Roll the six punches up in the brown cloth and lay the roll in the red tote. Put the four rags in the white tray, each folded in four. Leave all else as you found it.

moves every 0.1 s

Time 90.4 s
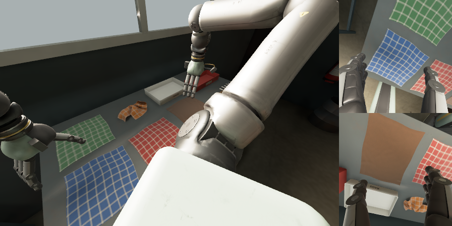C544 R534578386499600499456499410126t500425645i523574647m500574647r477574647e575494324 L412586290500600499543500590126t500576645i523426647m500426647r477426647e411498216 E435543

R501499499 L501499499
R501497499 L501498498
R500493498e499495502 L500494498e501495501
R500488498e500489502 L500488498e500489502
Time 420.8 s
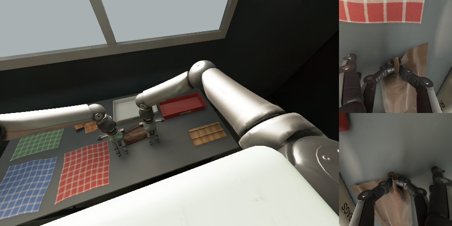C554 R471671339500600501529501404000t500488644i523582643m500506645r477585642e532557336 L424672322501600501471499596001t500512643i523411640m500494644r477415641e382555279 E482554

Ri500498501 Lr500507503
Rr500498501 L502503498
Ri500500499r500498501 Li500504502
R501503498i500499500r500497501 L502502499i500504502r500501501
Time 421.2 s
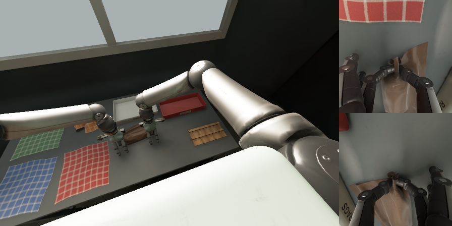C554 R471671339500600501529501404000t500488644i523580644m500506645r477582644e532557336 L424672322500600501470499596001t500512643i523415642m500494644r477422645e382555280 E482554

Ri500498500r500498501 Li500505502
Ri500497501r500498501 L502503499
Rr500498501 Li500503501
Li500503501
Rr500499500 Li500502501
Rr500499500
hold
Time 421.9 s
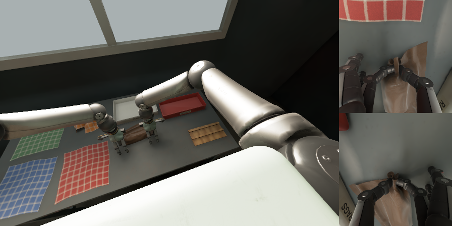C554 R471671339500600501529501404000t500488644i523578645m500506645r477578645e532557336 L424672322500600501470499596001t500512643i523422645m500494644r477422645e382555280 E482554

hold
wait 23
R501500499 L501500499
R501498498 L501497499
R501496498 L501496499
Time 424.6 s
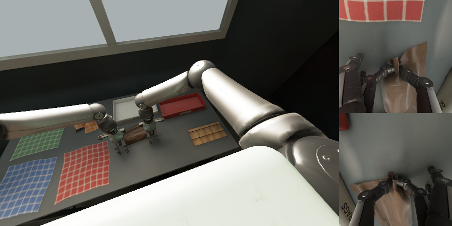C554 R471671339500600500529500404000t500488644i523578645m500506645r477578645e532557335 L424672322500600500471500596001t500512643i523422645m500494644r477422645e382555279 E482554

R502494499 L502494499
R501493499 L502493499
R501493499 L501493500
R501493499 L501493500
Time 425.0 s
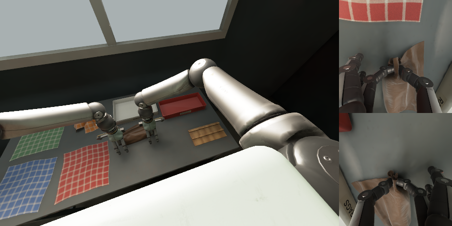C554 R471668338500600500529500404000t500488644i523578645m500506645r477578645e533555336 L425669322501600500471500596001t500512643i523422645m500494644r477422645e382554279 E482554

R501494499 L501493499
R501494499 L501493499
R501493499 L501493499
R501493499 L501493500
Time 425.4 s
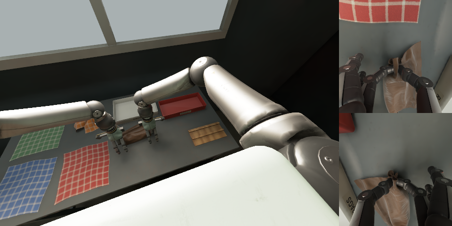C554 R471666338500600500529500404000t500488644i523578645m500506645r477578645e533554336 L425667322501600500471500596001t500512643i523422645m500494644r477422645e381552279 E482554

R501493499 L501493500
R501493499 L501492499
R501493499 L501492499
R501492499 L501492500
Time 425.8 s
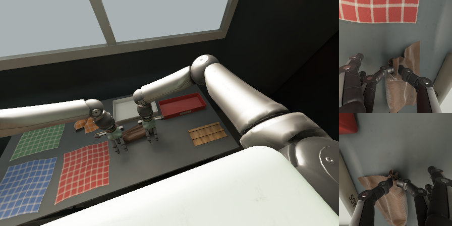C554 R471664338500600500529500404000t500488644i523578645m500506645r477578645e534552336 L425665322501600500470500596001t500512643i523422645m500494644r477422645e381551278 E482554

R501492499 L501493499
R501493499 L501492499
R502493498 L501492499
R502492498 L501492499
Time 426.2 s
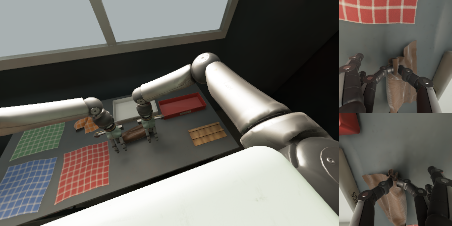C554 R471662338500600500529500404000t500488644i523578645m500506645r477578645e534551336 L425663322500600500471500596001t500512643i523422645m500494644r477422645e381550278 E482554

R501493499 L501493500
R501495499 L501494500
hold
hold
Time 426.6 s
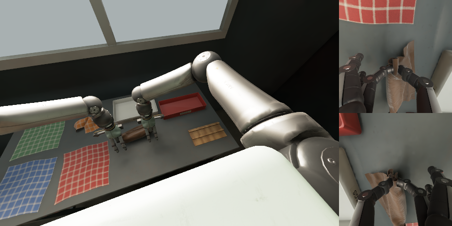C554 R471660338500600500529500404000t500488644i523578645m500506645r477578645e534550336 L425661322500600500471500596001t500512643i523422645m500494644r477422645e380549278 E482554

hold
hold
hold
hold
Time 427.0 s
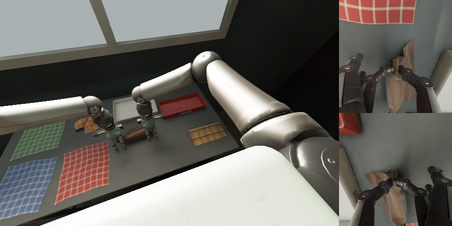C554 R471660338500600500529500404000t500488644i523578645m500506645r477578645e534550336 L425661322500600500471500596001t500512643i523422645m500494644r477422645e380549278 E482554

hold
hold
hold
hold
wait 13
